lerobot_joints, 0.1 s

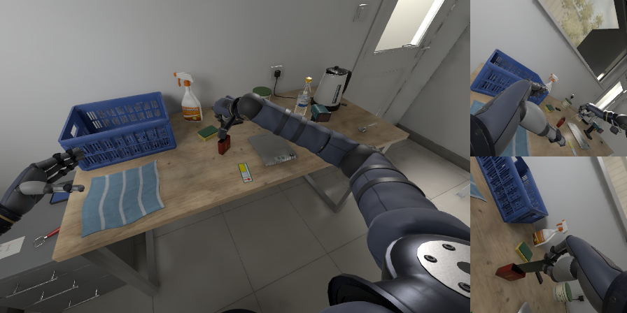R joints 62 43 -56 97 33 -58 15, 695 -224 206, 46 -23 -86, 82 49 31, 0, tips 15 42 124, 23 54 126, 6 54 125, -10 43 56, -22 42 50. L joints 14 41 -3 102 112 -40 17, 563 215 251, 12 -99 -10, -97 -10 -21, 96, tips 15 12 123, 21 -106 124, 4 -106 125, -13 -107 122, -28 -104 102. Torso joints 725. Camera 126 -32 591, 67 -28 -69, -38 -92 0
{"right_j1.pos": 62.3, "right_j2.pos": 43.3, "right_j3.pos": -55.6, "right_j4.pos": 96.6, "right_j5.pos": 32.8, "right_j6.pos": -58.1, "right_j7.pos": 15.1, "right_grip.pos": 0, "right_thumb_x.pos": 14.9, "right_thumb_y.pos": 42.1, "right_thumb_z.pos": 123.7, "right_index_x.pos": 23.0, "right_index_y.pos": 53.7, "right_index_z.pos": 125.6, "right_middle_x.pos": 6.3, "right_middle_y.pos": 53.7, "right_middle_z.pos": 124.8, "right_ring_x.pos": -9.7, "right_ring_y.pos": 42.7, "right_ring_z.pos": 55.8, "right_little_x.pos": -22.0, "right_little_y.pos": 41.6, "right_little_z.pos": 50.5, "left_j1.pos": 14.0, "left_j2.pos": 41.5, "left_j3.pos": -3.2, "left_j4.pos": 102.2, "left_j5.pos": 111.6, "left_j6.pos": -39.5, "left_j7.pos": 17.4, "left_grip.pos": 100, "left_thumb_x.pos": 15.0, "left_thumb_y.pos": 11.9, "left_thumb_z.pos": 123.1, "left_index_x.pos": 21.1, "left_index_y.pos": -105.6, "left_index_z.pos": 124.2, "left_middle_x.pos": 4.0, "left_middle_y.pos": -106.2, "left_middle_z.pos": 125.3, "left_ring_x.pos": -12.6, "left_ring_y.pos": -106.9, "left_ring_z.pos": 121.5, "left_little_x.pos": -28.1, "left_little_y.pos": -104.4, "left_little_z.pos": 102.2, "t1.pos": 724.7}

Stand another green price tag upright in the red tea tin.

{"right_j1.pos": 69.5, "right_j2.pos": 39.7, "right_j3.pos": -57.6, "right_j4.pos": 84.1, "right_j5.pos": 46.5, "right_j6.pos": -57.8, "right_j7.pos": -0.7, "right_grip.pos": 0, "right_thumb_x.pos": 16.0, "right_thumb_y.pos": 49.3, "right_thumb_z.pos": 121.4, "right_index_x.pos": 21.9, "right_index_y.pos": 48.3, "right_index_z.pos": 123.6, "right_middle_x.pos": 5.4, "right_middle_y.pos": 48.6, "right_middle_z.pos": 122.6, "right_ring_x.pos": -9.9, "right_ring_y.pos": 42.0, "right_ring_z.pos": 56.1, "right_little_x.pos": -21.6, "right_little_y.pos": 41.7, "right_little_z.pos": 50.4, "left_j1.pos": 14.0, "left_j2.pos": 41.5, "left_j3.pos": -3.2, "left_j4.pos": 102.2, "left_j5.pos": 111.6, "left_j6.pos": -39.6, "left_j7.pos": 17.3, "left_grip.pos": 100, "left_thumb_x.pos": 15.0, "left_thumb_y.pos": 11.9, "left_thumb_z.pos": 123.1, "left_index_x.pos": 21.1, "left_index_y.pos": -105.6, "left_index_z.pos": 124.2, "left_middle_x.pos": 4.0, "left_middle_y.pos": -106.2, "left_middle_z.pos": 125.3, "left_ring_x.pos": -12.6, "left_ring_y.pos": -106.9, "left_ring_z.pos": 121.5, "left_little_x.pos": -28.1, "left_little_y.pos": -104.4, "left_little_z.pos": 102.2, "t1.pos": 724.7}
